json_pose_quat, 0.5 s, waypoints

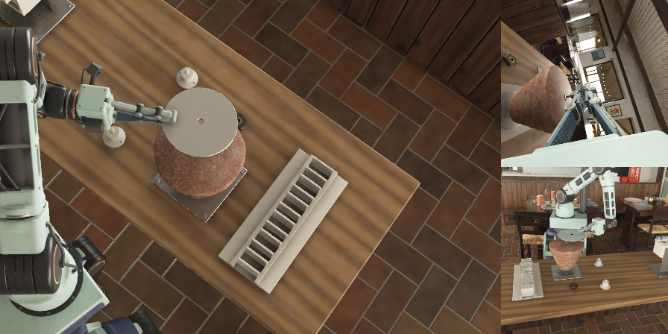R 421 115 258, 70 -72 0, 1 1 100, 5. Base. Camera 116 -355 1563, 27 20 -94, 77 -64 8
{"arm": {"position": [0.421, 0.115, 0.258], "rotation": [0.657, 0.654, 0.270, 0.260], "gripper": 0.005}, "base": [0.000, 0.000, 0.000]}

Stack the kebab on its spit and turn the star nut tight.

{"arm": {"position": [0.404, 0.091, 0.253], "rotation": [0.664, 0.666, 0.238, 0.241], "gripper": 0.000}}
